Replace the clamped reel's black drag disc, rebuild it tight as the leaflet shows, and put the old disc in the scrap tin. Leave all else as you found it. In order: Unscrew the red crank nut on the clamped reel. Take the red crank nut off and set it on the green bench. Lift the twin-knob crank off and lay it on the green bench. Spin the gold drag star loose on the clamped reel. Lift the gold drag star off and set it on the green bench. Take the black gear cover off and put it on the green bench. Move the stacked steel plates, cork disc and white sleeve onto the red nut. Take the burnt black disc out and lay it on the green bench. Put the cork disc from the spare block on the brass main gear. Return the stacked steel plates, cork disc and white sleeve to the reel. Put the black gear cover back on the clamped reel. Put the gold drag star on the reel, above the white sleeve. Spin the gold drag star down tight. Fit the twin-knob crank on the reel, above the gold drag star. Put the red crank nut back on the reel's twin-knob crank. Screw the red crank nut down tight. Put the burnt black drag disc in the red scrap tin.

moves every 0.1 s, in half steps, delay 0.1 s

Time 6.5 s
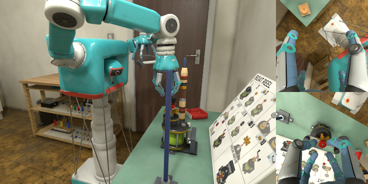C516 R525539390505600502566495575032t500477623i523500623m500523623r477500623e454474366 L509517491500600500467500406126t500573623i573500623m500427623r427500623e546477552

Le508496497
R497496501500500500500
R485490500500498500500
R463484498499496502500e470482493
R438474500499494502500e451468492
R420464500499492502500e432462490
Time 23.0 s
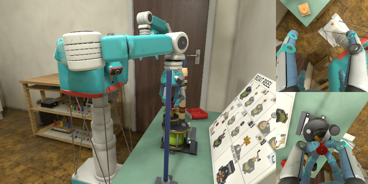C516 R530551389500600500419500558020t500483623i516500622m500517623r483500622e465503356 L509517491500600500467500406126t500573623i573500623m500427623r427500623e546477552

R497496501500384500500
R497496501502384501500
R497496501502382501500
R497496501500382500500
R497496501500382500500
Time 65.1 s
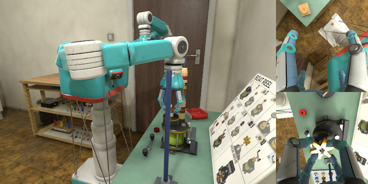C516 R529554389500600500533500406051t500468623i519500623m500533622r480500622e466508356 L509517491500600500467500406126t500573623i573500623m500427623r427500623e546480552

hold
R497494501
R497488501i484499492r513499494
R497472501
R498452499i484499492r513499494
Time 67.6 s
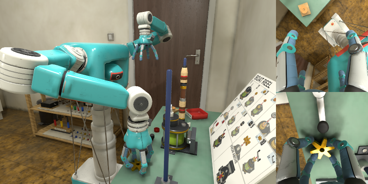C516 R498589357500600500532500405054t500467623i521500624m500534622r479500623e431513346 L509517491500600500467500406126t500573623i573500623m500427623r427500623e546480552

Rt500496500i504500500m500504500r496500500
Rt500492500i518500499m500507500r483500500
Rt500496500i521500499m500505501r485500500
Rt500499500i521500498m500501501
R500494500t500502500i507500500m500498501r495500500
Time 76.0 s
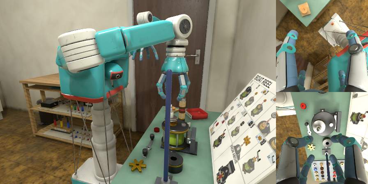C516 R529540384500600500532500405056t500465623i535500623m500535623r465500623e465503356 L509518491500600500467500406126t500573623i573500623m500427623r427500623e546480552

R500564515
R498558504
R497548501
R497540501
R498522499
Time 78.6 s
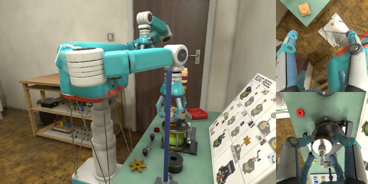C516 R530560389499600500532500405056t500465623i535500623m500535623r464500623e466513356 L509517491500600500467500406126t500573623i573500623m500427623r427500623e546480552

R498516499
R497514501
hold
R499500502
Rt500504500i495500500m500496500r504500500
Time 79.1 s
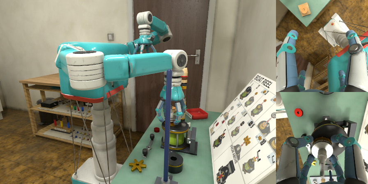C516 R529564389499600500532500405056t500465623i535500623m500535623r464500623e466515356 L509517491500600500467500406126t500573623i573500623m500427623r427500623e546480552

Rt500505500m500495500r505500500
R498496499t500505500i494500500r505500500
Rt500505500i494500500m500495500r505500500
Rt500505500i494500500m500495500r505500500
Rt500505500i494500500m500495500r505500500
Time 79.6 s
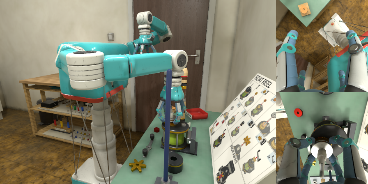C516 R530564389499600500532500405046t500471623i529500623m500530623r470500623e466515356 L509517491500600500467500406126t500573623i573500623m500427623r427500623e546480552

Rt500501500i497500499m500498500r502500500
Rt500504498i492500497m500493498r507500498
Rt500507497i488500495m500489496r511500496
R497496501i489500496
R497492501
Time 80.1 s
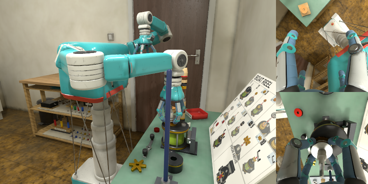C516 R530564389499600500532500405042t500473623i527500623m500528623r472500623e466515356 L509517491500600500467500406126t500573623i573500623m500427623r427500623e546480552

R500488500
R500486500
hold
hold
hold
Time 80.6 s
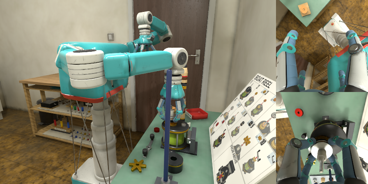C516 R530563389499600500532500405042t500473623i527500623m500528623r472500623e466514356 L509517491500600500467500406126t500573623i573500623m500427623r427500623e546480552

R497494501
R498488499
R498474499
R498460499
R500454500
R500452500
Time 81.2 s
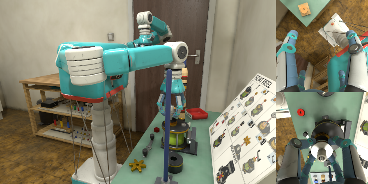C516 R530557389500600500532500405042t500472623i527500623m500528623r472500623e466512356 L509517491500600500467500406126t500573623i573500623m500427623r427500623e546480552

R498452499
R495452502
R478454514500504500500
R458462529498508499500
R448486546498512499500
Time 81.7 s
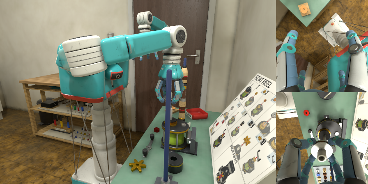C516 R527545391500600500530500405042t500472623i527500623m500528623r472500623e466506356 L509518491500600500467500406126t500573623i573500623m500427623r427500623e546480552

R446512559500514500500
R466540564502514501500
R486560564502514501500
R500572557500512500500
R504576548501512498500
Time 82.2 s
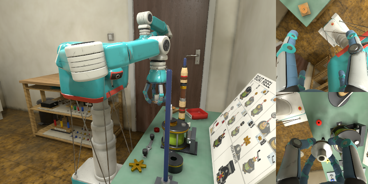C516 R518555407499600500518500402042t500472623i527500623m500528623r472500623e467509356 L509518491500600500467500406126t500573623i573500623m500427623r427500623e546480552

R505580536501512498500
R505580522500510500500
R501566512500508500500
R498548504
R499524502
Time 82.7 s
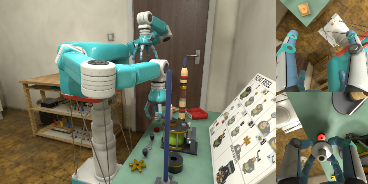C516 R520576414500600500508500400042t500472623i527500623m500528623r472500623e472521361 L509517491500600500467500406126t500573623i573500623m500427623r427500623e546480552

hold
hold
hold
R498508499t500506498i491499497m500492497r509499497
R497522501t500505499i492499498m500493498r507499498
R497528501t500504499i494499498m500494498r506499498
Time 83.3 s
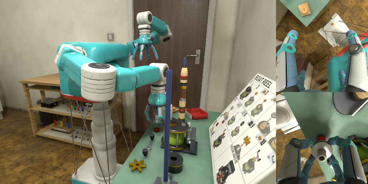C516 R520579414500600500508500400042t500472623i527500623m500528623r472500623e471524361 L509517491500600500467500406126t500573623i573500623m500427623r427500623e546480552

R499526502i494499498m500495498r506499498
R498524504t500504499i495499499m500495499
R496522503t500503499i496499499m500496499r504499499
R497514501t500501500i499500500m500499500r501500500
Rt500499500i501500500m500501500r499500500
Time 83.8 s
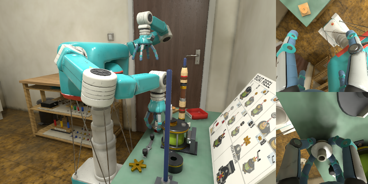C516 R520587414500600500508500400043t500472623i528500624m500529623r472500623e471528362 L509517491500600500467500406126t500573623i573500623m500427623r427500623e546480552

Rt500498500i502500500m500502500r498500500
Rt500496500i503500500m500503500r497500500
Rt500495500i504500500m500504500r496500500
Rt500495500i506500500m500504500r495500500
Rm500503500
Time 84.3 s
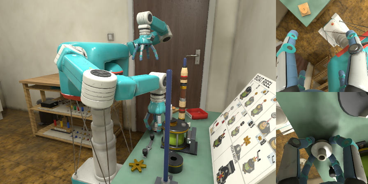C516 R520588414500600500508500400050t500468623i531500624m500532623r468500623e471529362 L509517491500600500467500406126t500573623i573500623m500427623r427500623e546480552

Rm500502500r498500500
R500494500
R500474500
R498450499
R497428496e502456492
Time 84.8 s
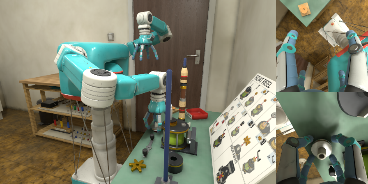C516 R520585414500600500508500400056t500465623i536500624m500535623r465500623e471527361 L509518491500600500467500406126t500573623i573500623m500427623r427500623e546480552

R494416493t500501500i498500500m500499500r501500500
R491404482t500504499i494500498m500495499r505500499
R487400472t500502500i497500500m500498500r502500500
R491398463t500504499i495500499m500495499r505500499
R501402456t500500501i501500500m500501500r499500500
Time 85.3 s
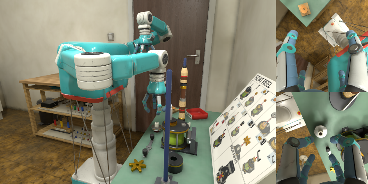C516 R518562410500600500508500400051t500467623i532500623m500532623r468500623e469514358 L509518491500600500467500406126t500573623i573500623m500427623r427500623e546479552

R516410448t500499500i501500500r499500500
R531424439
R546460433
R554498437
R539532459
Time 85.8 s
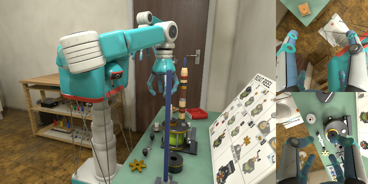C516 R524542395500600501508501400052t500467623i532500623m500533623r467500623e465504356 L509517491500600500467500406126t500573623i573500623m500427623r427500623e546479552

R517554482
R504560495
R498558499
R497552501
R496540503
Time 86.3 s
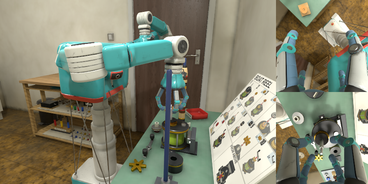C516 R530555389500600500508500400052t500467623i532500623m500533623r467500623e466510356 L509517491500600500467500406126t500573623i573500623m500427623r427500623e546479552

R496522503
hold
hold
hold
R499504502
R500512500
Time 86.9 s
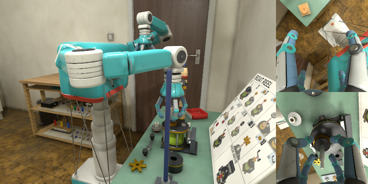C516 R529561389500600500508500400052t500467623i532500623m500533623r467500623e466513356 L509517491500600500467500406126t500573623i573500623m500427623r427500623e546479552

R500516500
R499514502
hold
hold
Rt500504500i496500500m500497500r504500500
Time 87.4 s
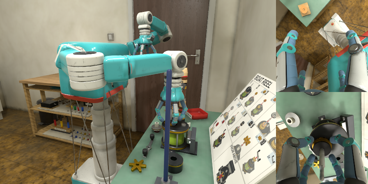C516 R530565389500600500508500400052t500467623i532500623m500533623r467500623e466515356 L509517491500600500467500406126t500573623i573500623m500427623r427500623e546479552

R498498499t500505500i495500500m500496500
Rr504500500
Rt500505500i495500500m500496500r504500500
Rt500505500i495500500m500496500r504500500
Ri495500500m500496500r504500500
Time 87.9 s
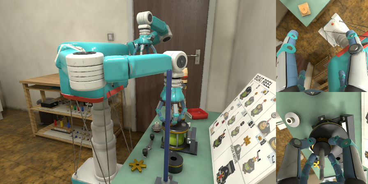C516 R530565389500600500508500400042t500473623i527500623m500528623r472500623e466515356 L509517491500600500467500406126t500573623i573500623m500427623r427500623e546479552

Ri495500500m500496500r504500500
Ri497500499m500498499r502500499
Rt500505498i492500497m500493498r507500498
Rt500508497i489500496m500491497r510500496
Ri490500496
R497494501
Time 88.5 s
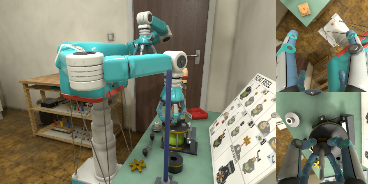C516 R530565389500600500508500400037t500475623i525500623m500526623r474500623e466515356 L509517491500600500467500406126t500573623i573500623m500427623r427500623e546479552

R499490502
R500488500
R498488499
hold
hold
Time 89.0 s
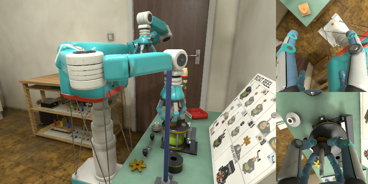C516 R530564389500600500508500400037t500475623i524500623m500526623r474500623e466514356 L509517491500600500467500406126t500573623i573500623m500427623r427500623e546479552

hold
R499494502
R500488500
R500472500
R498454499
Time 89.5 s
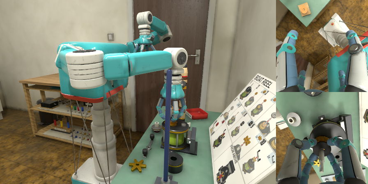C516 R530562389500600500508500400037t500475623i524500623m500526623r474500623e466514356 L509517491500600500467500406126t500573623i573500623m500427623r427500623e546479552

R498442499
R497438501
R492438507
R483444518500502500500
R459464541500504500500
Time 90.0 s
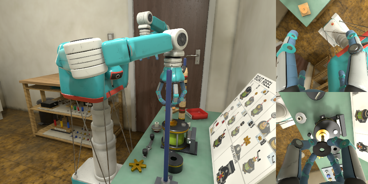C516 R529547390500600500508500400037t500475623i524500623m500526623r474500623e466507356 L509517491500600500467500406126t500573623i573500623m500427623r427500623e546479552

R441488565500506500500
R444514582500506500500
R459534589500506500500e525512514
R478548589500506500500
R495554586500506500500
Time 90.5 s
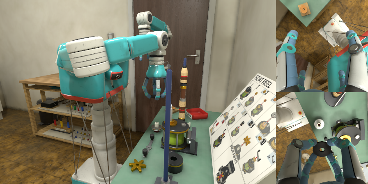C516 R517550410500600500503500400037t500475623i524500623m500526623r474500623e468506357 L509518491500600500467500406126t500573623i573500623m500427623r427500623e546480552

R509558584502504501500
R520562580502504501500
R529564575500506500500
R532564572500506500500
R535566572501506498500
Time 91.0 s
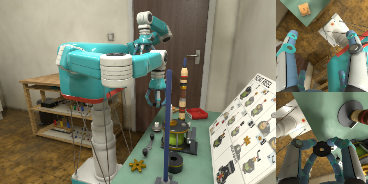C516 R522567432499600500498500400037t500475623i524500623m500526623r474500623e483517370 L509517491500600500467500406126t500573623i573500623m500427623r427500623e546480552

R538566566
R533564557501504498500
R526560548
R513546528501502498500
R504532511t500505499i493500498m500493498r507500498
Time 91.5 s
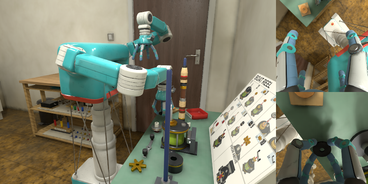C516 R532586448500600500494500400037t500475623i524500623m500526623r474500623e494528386 L509517491500600500467500406126t500573623i573500623m500427623r427500623e546480552

R501516503t500502499i498500499m500498499r502500499
R498506499t500499500i501500500m500501500r499500500
Rt500498500i502500500m500502500r498500500
Rt500497500i503500500m500503500r497500500
Rt500496500i504500500m500504500r496500500
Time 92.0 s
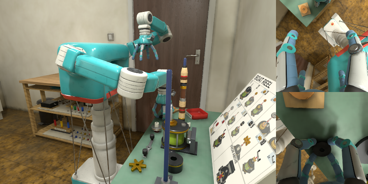C516 R532589448500600500493500400041t500474623i526500623m500528623r472500623e494531387 L509517491500600500467500406126t500573623i573500623m500427623r427500623e546480552

Rt500495500i506500500m500504500r495500500
Rt500496500r497500500
Rt500497500m500502500
R499494502
R499476502
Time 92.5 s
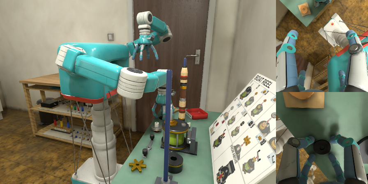C516 R532589448500600500493500400051t500468623i532500623m500532623r468500623e494531387 L509517491500600500467500406126t500573623i573500623m500427623r427500623e546480552

R502456505
R510440520
R523436541
R533454562
R541476577
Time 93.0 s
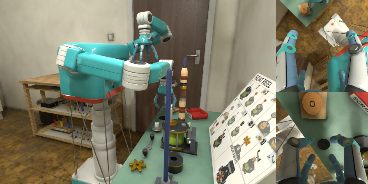C516 R536577455500600500493500400052t500467623i533500623m500532623r468500623e497525391 L509517491500600500467500406126t500573623i573500623m500427623r427500623e546480552

R541498579
R536512570498500499500
R523522546
R511524523
R504516506
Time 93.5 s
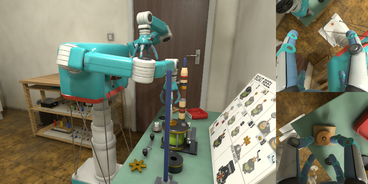C516 R545579472500600500493500400052t500467623i533500623m500532623r468500623e504523412 L509517491500600500467500406126t500573623i573500623m500427623r427500623e546480552

hold
hold
hold
R508506502
R517514501
R511520501
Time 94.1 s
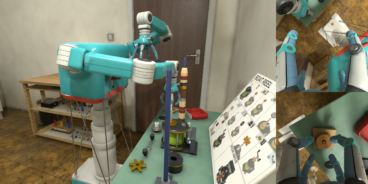C516 R547581472500600500493500400052t500467623i533500623m500532623r468500623e504525414 L509517491500600500467500406126t500573623i573500623m500427623r427500623e546480552

R502522501t500504500i496500500m500496500r504500500
R499514502t500505500i495500500
R499504502t500505500i495500500m500496500r504500500
R498500499t500505500i495500500m500496500r504500500
Rt500505500i495500500m500496500r504500500
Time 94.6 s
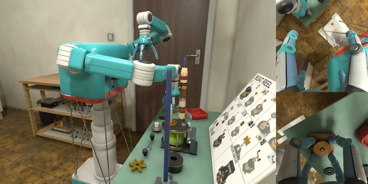C516 R548586472500600500493500400044t500472623i529500623m500529623r471500623e504527416 L509517491500600500467500406126t500573623i573500623m500427623r427500623e546480552

Rt500505500i495500500m500496500r504500500
Rt500501500i499500500m500499500r501500500
Rt500504498i494500497m500494498r505500498
Rt500507496i489500495m500489496r510500496
Ri489500496
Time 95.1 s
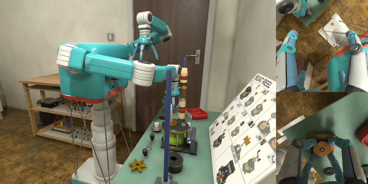C516 R548586472500600500493500400039t500475624i526500623m500527623r473500623e504527416 L509517491500600500467500406126t500573623i573500623m500427623r427500623e546480552

Rt500507498
Ri491500497
hold
R497494501
R495476496
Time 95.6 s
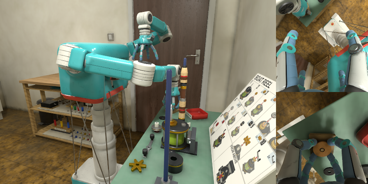C516 R548586472500600500493500400037t500476623i525500623m500526623r474500622e504527416 L509517491500600500467500406126t500573623i573500623m500427623r427500623e546480552

R490456489
R471448467
R452448442
R443454429
R442458426
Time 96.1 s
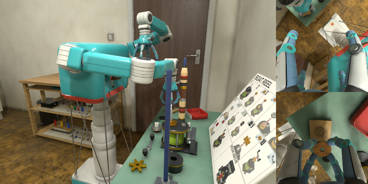C516 R542576465501600500493500400037t500476623i525500623m500526623r474500622e502522405 L509517491500600500467500406126t500573623i573500623m500427623r427500623e546480552

R443456423
R446456422501500503500e459488417
R451452420
R456452420
R458452419
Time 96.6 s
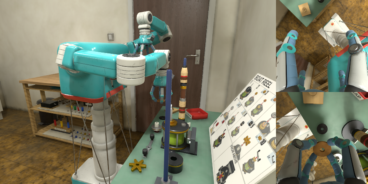C516 R527564443500600501493501400037t500476623i525500623m500526623r474500622e492517380 L509517491500600500467500406126t500573623i573500623m500427623r427500623e546479552

R459450417
R464450417
R470450413
R482452410
R497456408
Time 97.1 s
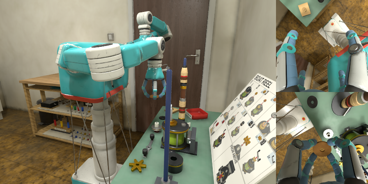C516 R516551420500600500493500400037t500476623i525500623m500526623r474500622e475510362 L509517491500600500467500406126t500573623i573500623m500427623r427500623e546480552

R519464412
R542474416
R556488422
R559502435
R543514456
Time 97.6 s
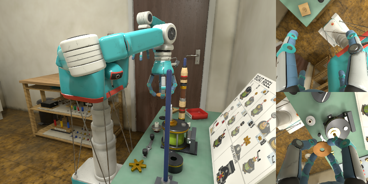C516 R523543396500600501493501400037t500476623i525500623m500526623r474500622e465506356 L509517491500600500467500406126t500573623i573500623m500427623r427500623e546480552

R522522477
R507516490
hold
hold
hold
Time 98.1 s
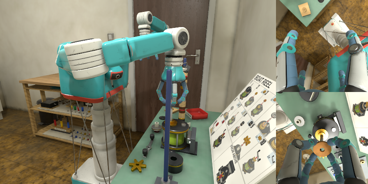C516 R530547389500600501494501400037t500476623i525500623m500526623r474500622e467508357 L509517491500600500467500406126t500573623i573500623m500427623r427500623e546480552

R500502504498508499500t500505498i493501498m500492498r507501498
R500508504498516499500t500504498i495501498m499494498r505501498
R500512504500522500500i496501499m499495499r504501499
R499514502500528500500t500503499m499496499
R497514501500530500500i497501499r503501499
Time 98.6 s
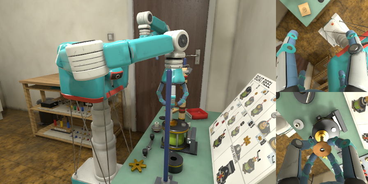C516 R530550389500600500480500402038t500475623i525500623m500527623r474500623e467508357 L509517491500600500467500406126t500573623i573500623m500427623r427500623e546480552

R497514501500526500500
R499512502500506500500t500503499m499497499
R499508502500486500500r503501499
R500504500500476500500
R500502500500474500500t500502499i497500500r502501500
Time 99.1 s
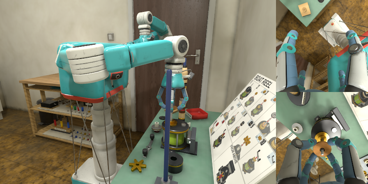C516 R530554390500600500474500403038t500475623i526500623m500527623r474500623e467510357 L509517491500600500467500406126t500573623i573500623m500427623r427500623e546480552

R498500504500474500500
R496498505500474500500
R496500500500474500500r503501499
R495500497502474501500m499497499r503501499
R497500496502474501500i498501499m499496499r503501499
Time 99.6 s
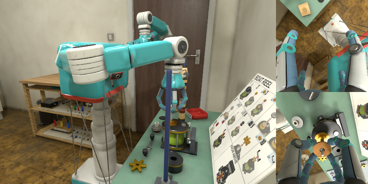C516 R530554390500600500499500400039t500475623i526500624m500527623r473500623e467511357 L509517491500600500467500406126t500573623i573500623m500427623r427500623e546480552

R501498498500474500500
R502498501500474500500
R498498504500476500500
R498498504500486500500
hold
